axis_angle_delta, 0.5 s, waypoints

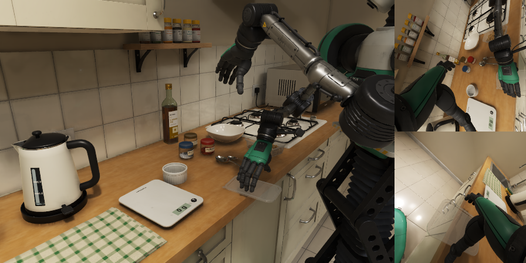R 342 -42 939, 2 0 -100, 62 78 1, 96, tips 15 -33 109, 21 126 110, 4 127 111, -13 128 107, -29 121 89. L 449 -19 1252, 26 -1 -97, 0 100 -1, 96, tips 15 36 106, 21 -129 107, 4 -130 108, -13 -131 105, -31 -125 84. Camera 603 745 1385, -6 -95 -32, -100 7 -1

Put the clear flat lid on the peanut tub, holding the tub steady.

right position: -2.3 1.7 -1.7; rotation: 0.51 0.69 0.51 2.0; thumb: -0.1 0.0 0.0; index: 0.0 0.0 0.0; middle: 0.0 0.0 0.0; ring: 0.0 0.0 0.0; little: -0.1 0.2 -0.3
left position: 0.0 0.0 0.0; thumb: 0.0 0.0 0.0; index: 0.0 0.0 -0.1; middle: 0.0 0.0 -0.1; ring: 0.0 0.0 0.0; little: 0.0 -0.1 -0.1
